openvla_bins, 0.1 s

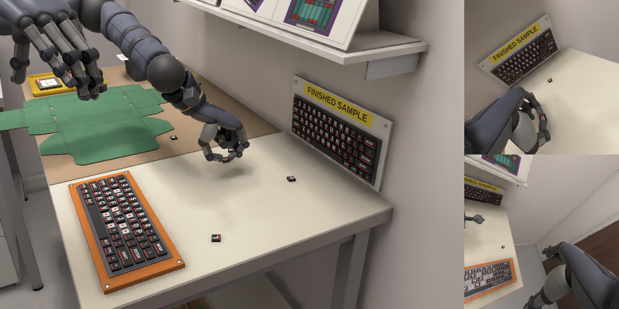R -218 -93 536, 0 88 47, 95 15 -29, 96, tips 15 -12 123, 21 106 124, 4 106 125, -13 107 122, -28 104 102. L -13 15 909, 5 93 37, -93 17 -31, 3, tips 18 -33 107, 19 -59 109, 6 -43 67, -10 -40 59, -21 -40 54. Base. Camera 485, 0 -88 -47

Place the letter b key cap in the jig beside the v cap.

128 128 128 128 128 128 255 128 128 128 128 128 128 128 128 128 128 128 128 128 128 128 118 132 121 128 161 145 1 128 128 128 128 128 128 128 128 128 128 128 128 128 127 127 128 128 128
